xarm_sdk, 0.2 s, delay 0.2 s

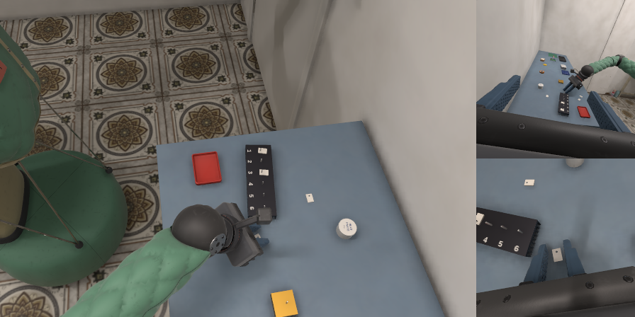R 669 -464 16, 58 18 -80, 30 -95 0, 26. L 829 -4 312, -6 -100 -7, -100 7 -3, 110. Camera 544 -732 778, 13 51 -85, 98 -17 5
right.set_servo_cartesian([669.0, -464.4, 15.6, -180.0, -37.3, 17.3])
right.set_gripper_position(200)
left.set_servo_cartesian([828.9, -3.9, 312.4, -160.1, -85.6, -113.7])
left.set_gripper_position(850)

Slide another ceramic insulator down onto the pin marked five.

right.set_servo_cartesian([669.4, -463.9, 14.7, -180.0, -37.3, 17.3])
right.set_gripper_position(0)
left.set_servo_cartesian([829.0, -3.9, 312.3, -159.2, -85.7, -114.5])
